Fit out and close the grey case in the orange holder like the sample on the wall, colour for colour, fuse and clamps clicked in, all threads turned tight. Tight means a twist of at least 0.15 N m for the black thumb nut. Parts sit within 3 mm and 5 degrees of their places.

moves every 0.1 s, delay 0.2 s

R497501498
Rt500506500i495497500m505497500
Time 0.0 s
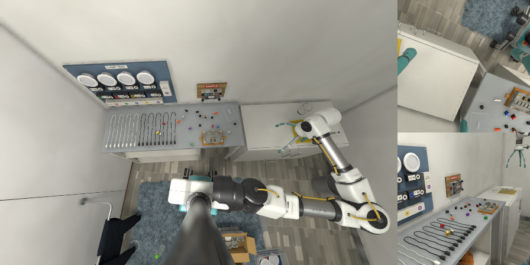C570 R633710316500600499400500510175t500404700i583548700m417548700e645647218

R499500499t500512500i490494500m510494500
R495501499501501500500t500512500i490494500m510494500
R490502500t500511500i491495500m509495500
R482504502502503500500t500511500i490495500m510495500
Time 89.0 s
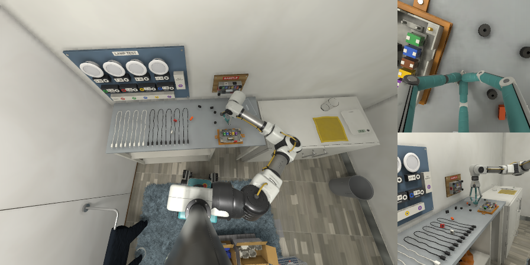C570 R555751365500600499509501600001t500489698i504500698m496502699e616682291

hold
hold
hold
R500506497
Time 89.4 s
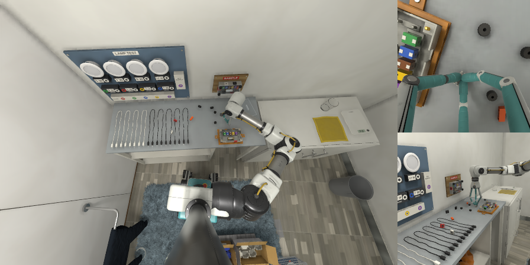C570 R555752366500600500509500600001t500489698i504500697m495502699e616683292

hold
hold
hold
hold
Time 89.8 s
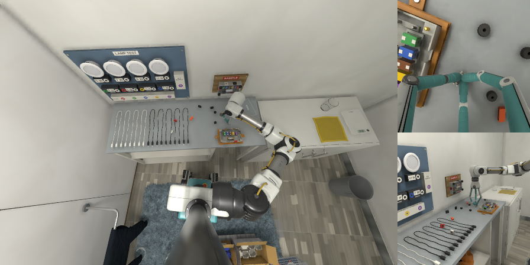C570 R555753366500600500509500600001t500489698i504500697m495502699e616683292

R501506497
R501507497
R501508497
hold
R501501498500500500500
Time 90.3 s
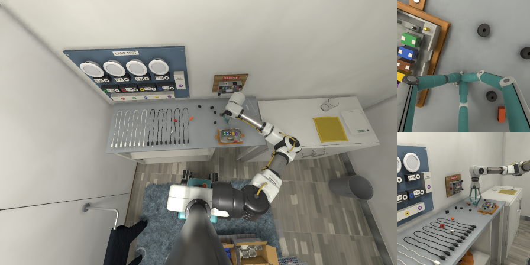C570 R555753366500600500509500600001t500489698i504500697m495502699e616683292

hold
hold
Rt500504499i492498498m508496497
R500501497t500505499i491497497m510495496
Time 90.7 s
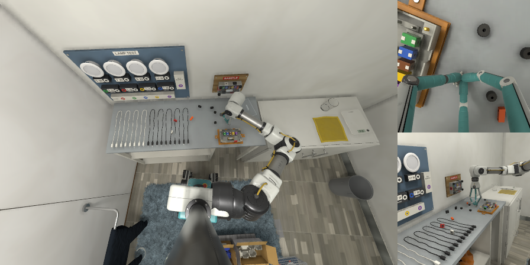C570 R555753366500600500509500600001t500489698i504500698m495502699e616683291

Rt500506498i490497496m511494495
hold
R501501497499500500500t500504498i492498497m508495496
Rt500499500i500503500m500500499
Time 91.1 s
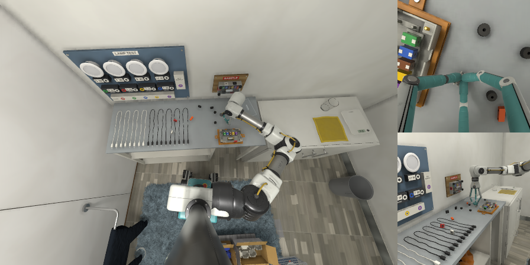C570 R555752366500600500509500600000t500490698i504500698m496502699e616683291

Rt500494502i509507502m492505501
Rt500493502i511509502m490506501
hold
hold
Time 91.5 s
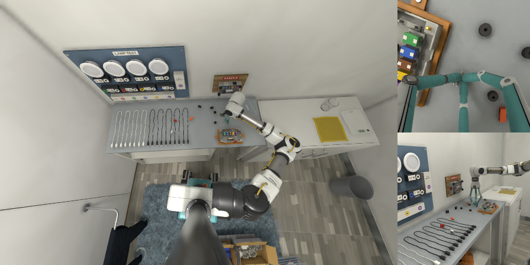C570 R555753365500600500509500600004t500488698i506502698m494504698e616683291

R499499499
R499498499
R499493499500499500500
R499488499500497500500m499500500
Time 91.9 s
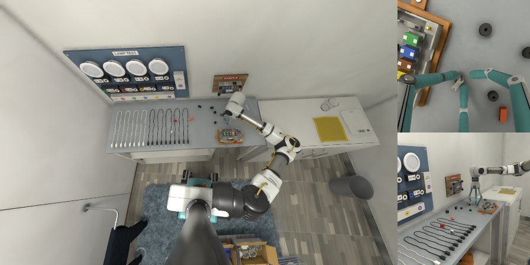C570 R555753365500600499509501600022t500483699i515509700m485509699e616683291

R500482499500493500500t500498500i501501500m498501500
R500478499500489499500
R500480499500489499500
R499486499500492500500i501500500
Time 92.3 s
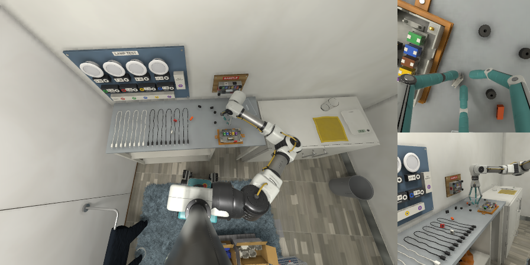C570 R555749365500600499506501600023t500482700i515509700m485509699e616681291

R499494499
R499499499500498500500
R499502499
hold
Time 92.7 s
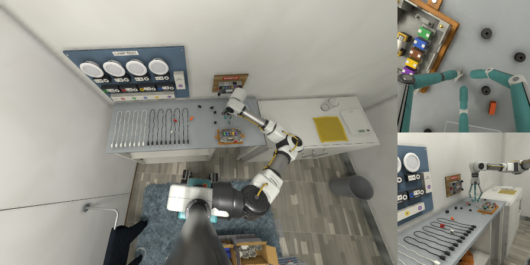C570 R555744366500600499496501600026t500481700i517510700m483509700e616679292

hold
hold
R500501499500501500500
R502500498500503500500
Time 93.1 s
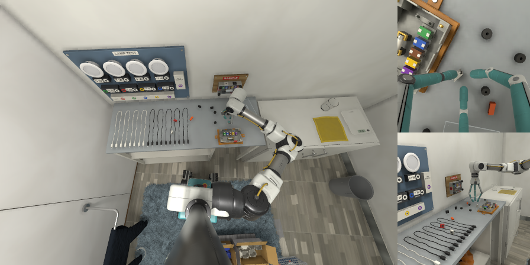C570 R555744366500600499495501600026t500481700i517510700m483510700e616679292

R504500498500508500500
R508500497500516500500
R511500497501522500500
R510500497501521500500
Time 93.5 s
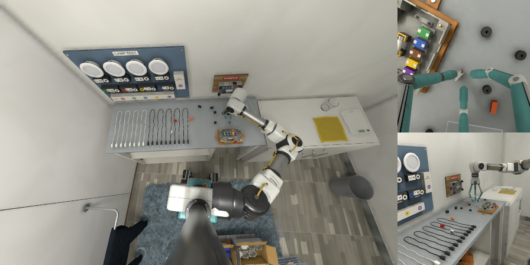C570 R556744366500600499500501600026t500481700i517510700m483510700e616679292

R508500497501517500500
R504500498500510500500
R502500498
hold
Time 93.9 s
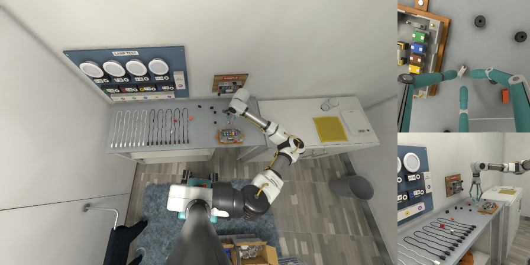C570 R559744365500600500522500598026t500481700i517510700m483510700e618680290

hold
R499505499
R499511499
R499518499
R499523499
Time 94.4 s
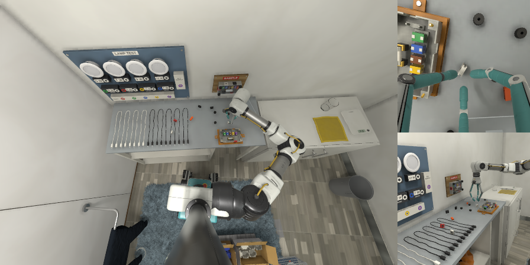C570 R559744365500600500525500597026t500481700i517510700m483510700e618680290

R500524498
R500522498t500503500i497498500m502499500e487508510
R500516499t500505500i495497500m504498500
R500511498t500505500i495497500
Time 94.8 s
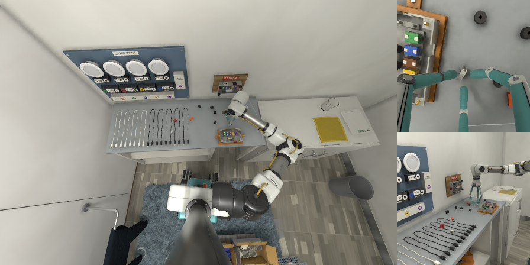C570 R559751365500600499524501597026t500481700i517510700m483510700e618683289

R499506499t500505500i495497500m504497500
Rt500505500i495497500m504497500
Rt500501500i495497500m504497500
Ri500500499m505497500
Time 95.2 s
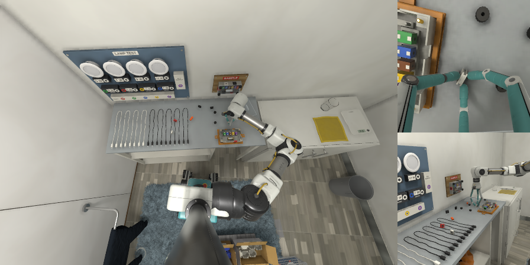C570 R559755365500600500524500597015t500486700i512507700m487507700e618684289

Rt500500499m505497499
Rm505496499
Rm505496500
Ri500499500m501498499
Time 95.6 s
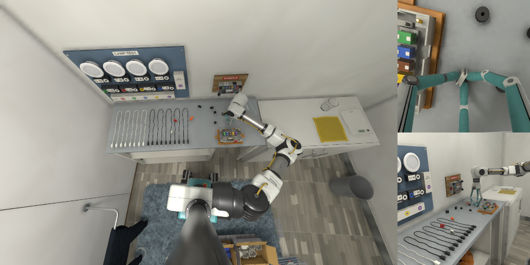C570 R559755365500600500524500597012t500485700i510506700m491506700e618684289

Rt500506498i494496498m505496497
Rt500510497i489493496m510493495
Rt500511497i489493496m511492495
R500498498t500511497i493494497
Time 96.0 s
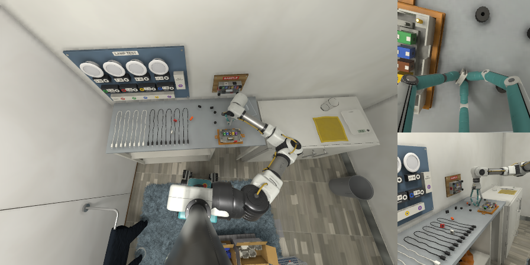C570 R559755365500600500524500597010t500485699i510506699m493505700e618684289

R500494498i494494497m508492496
R499488497500499500500t500510497m507491496
R496482492500496500500
R491477485500491500500
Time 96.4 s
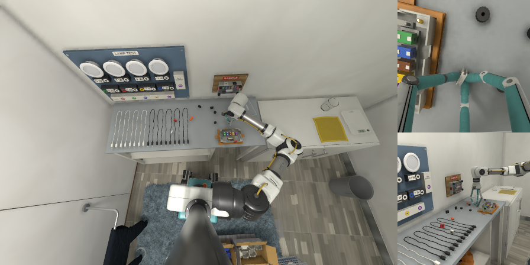C570 R559755365500600500524500597005t500487699i506505698m496505699e618684289

R486474475500486500500
R482476466500481499500i495493497m507490496
R481482464499480499500
R484491468499482499500
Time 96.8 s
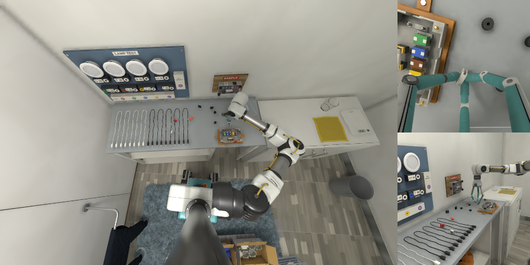C570 R557748361500600500516500599005t500486699i506505698m496505699e619681288

R488499477499487500500m506490496
R493503486
R496504493
Rt500511496i496493497m505490496
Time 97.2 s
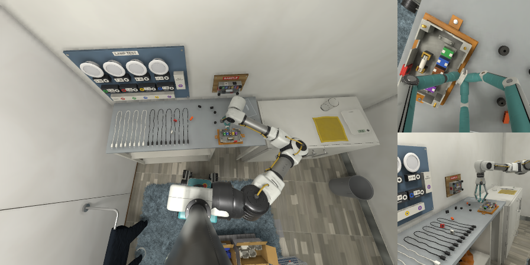C570 R552743351501600500496500600005t500486699i506504698m496504699e621680287

R499502498
hold
Ri497494498
hold
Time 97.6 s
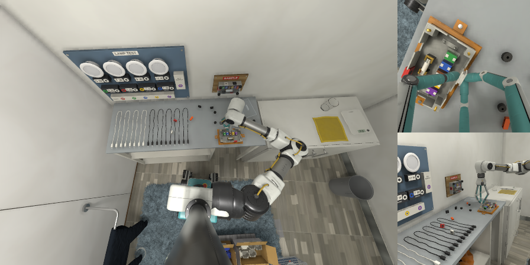C570 R551744350501600499493501600005t500486699i506504698m496504698e621680286

Rm504490497
R499501499499500500500
R499501500498501499500
R499502500497502499500
R499504500496502499500
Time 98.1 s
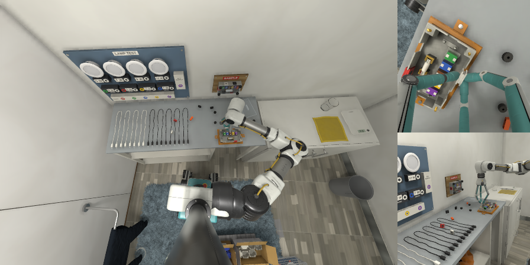C570 R551744350501600499493501600005t500486699i506504698m496504698e621681286

R499505499
R499507499i498493498
R499508499
R499508499
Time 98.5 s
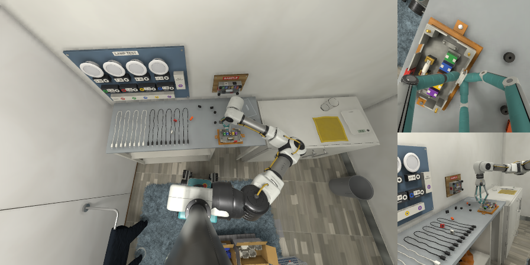C570 R551745350502600495495505600005t500486699i506504698m496504698e620681288

R499508499
R499508499
R500508499
R500508499
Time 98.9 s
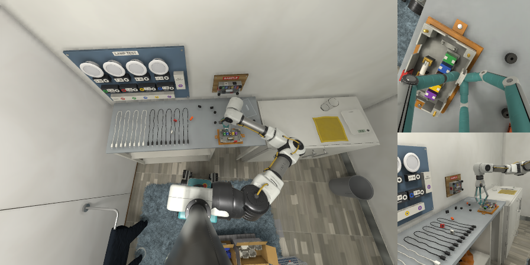C570 R551748350502600495495505600006t500486699i507503698m496504698e619682288

R500507498
R499506498
hold
hold
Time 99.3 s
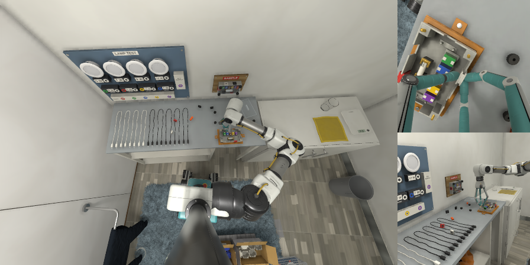C570 R551750350502600495495505600006t500486699i507503698m496503698e619683288

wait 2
R500501499t500506498i499497500m502495499
R500502499t500499500i500499500m501500500
Ri501500500m499500500
Rt500499500i502501500m498501500
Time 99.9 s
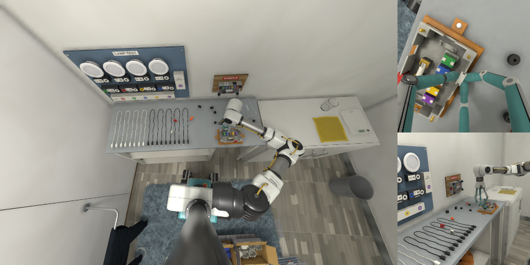C570 R551751350502600495495505600006t500485699i507504698m496504699e619683288

R499499498t500499500i502501500m497501500
R499495499t500501500i500499500m499500500
R497488501t500495500i505503500m494502500e490494514
R494481505500502500500t500496500i507504500m491504500
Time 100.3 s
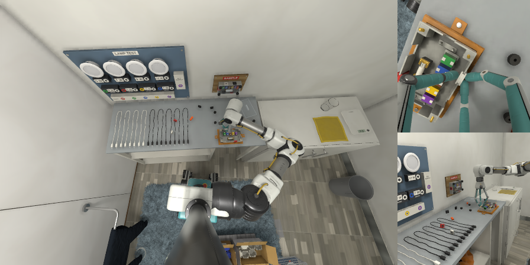C570 R551751350502600495495505600010t500483700i508505698m494505699e619683287

R485478514501504500500t500496500i507504501
R475479525501507501500t500501500m495503501
R461485539502510501500i502501501m498501501
R450491550502513502500
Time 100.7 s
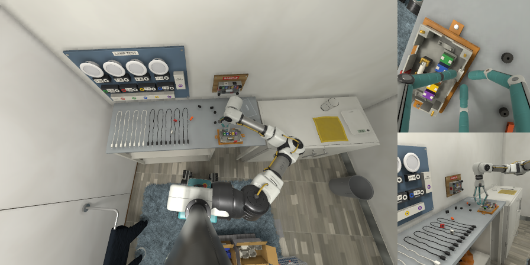C570 R549746352501600495497505600023t500479700i515508698m486509699e618681290

R443496558503515502500m499500500
R439498562503516502500
R438499563504516503500e416494547
R438500562504516503500e411490543
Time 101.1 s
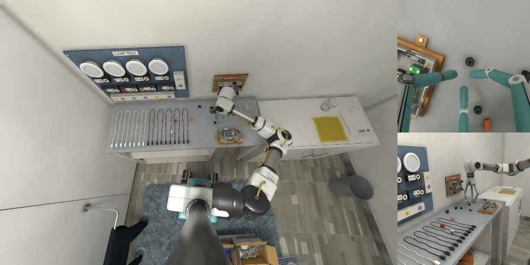C570 R535742367499600496510504599025t500481700i516509699m484510700e603681303

R442500558504515503500
R448501551503514502500
R458502539503511502500
R468503526503507502500
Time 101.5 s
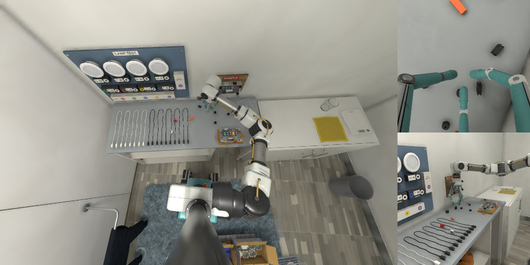C570 R515742388496600499528502596026t500481700i516509699m483510700e580678315

R481504513
R490505504
hold
hold
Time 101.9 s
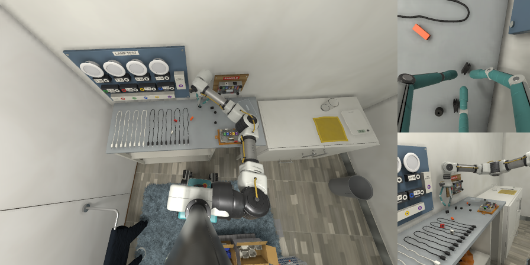C570 R503743399494600502537501593026t500481700i516509699m483510700e564676319

hold
hold
hold
hold
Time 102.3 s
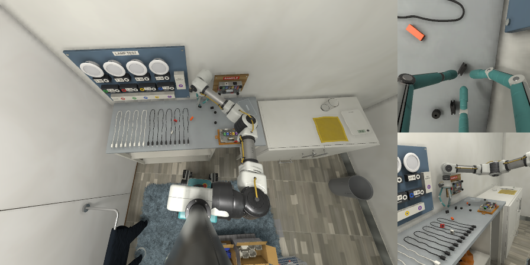C570 R504744401494600502539500592026t500481700i516509699m483510700e563677319

R493502494
R492508494
R490515494
R489519494501497501500
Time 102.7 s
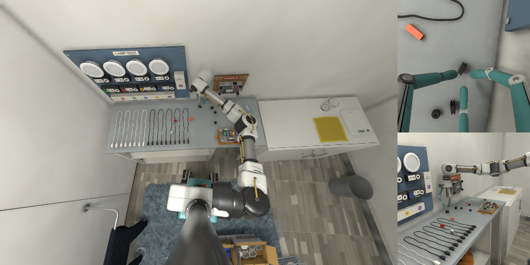C570 R504745401494600502539500592026t500481700i516509699m483510700e563677319

R489519494
R490517494501497501500t500503500i498499500m503498500
R491512494t500505500i496498500m505497500
R491507494t500505500
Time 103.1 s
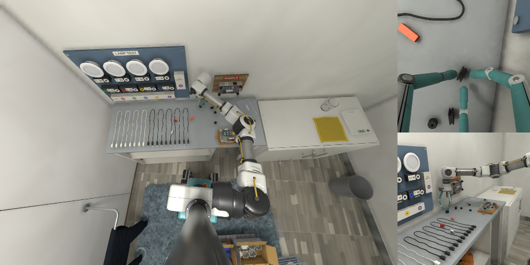C570 R503752401494600502539500592025t500481700i516509699m483510700e561680319

Rt500505500i496498500m505497500
R491499493t500505500i496498500m505497500
Rt500501500i496498500m505497500
Ri496497500m500500499
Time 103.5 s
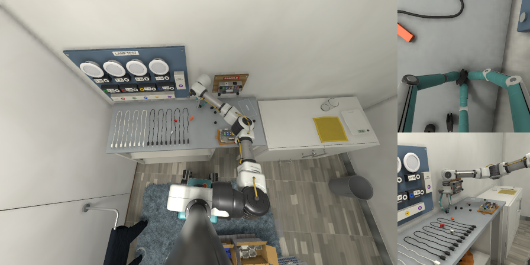C570 R502755402494600502539500592014t500486700i512507699m489507700e560682318

Rt500500499i496497500m499500499
Ri496497500
Ri495496499
Ri499498499
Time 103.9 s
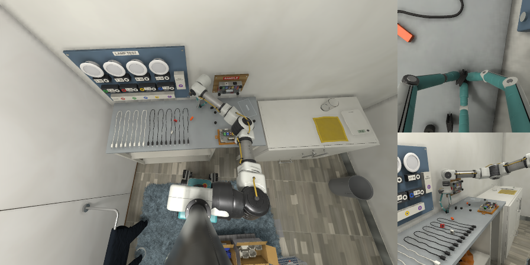C570 R502755402494600502539500592012t500485700i508506700m490506699e560682318

Rt500506498i495496497m505497498
Rt500510497i490493495m510494496
R491495492t500511497i488492495m511493496
R491494493t500510497i491491496m507494497
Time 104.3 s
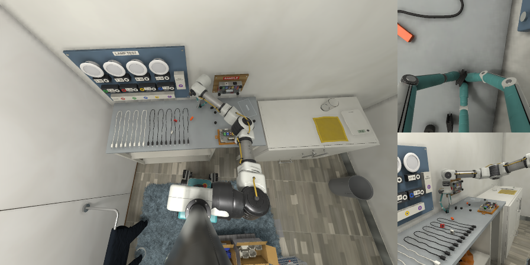C570 R503756402494600502539500592009t500486699i506505699m491506699e560682318

R493489492500497501500
R495482492
R504475488i493491496e493485505
R515470481500495500500
